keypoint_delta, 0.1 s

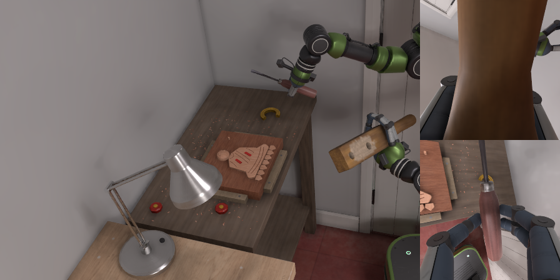R 120 1026 1503, -20 78 60, 44 -48 76, 22, tips 0 -19 145, 12 20 146, -12 20 146. L 309 966 1201, -31 -70 64, -66 64 38, 0, tips 0 3 142, 12 0 142, -12 -12 145. Base. Camera 1275, -10 63 77, 99 16 0

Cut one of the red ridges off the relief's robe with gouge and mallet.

R501528500505492511492506488t500523490i500479492m500479492 L500526499500502504500502504t500481489i500521486m500500500 B500500500
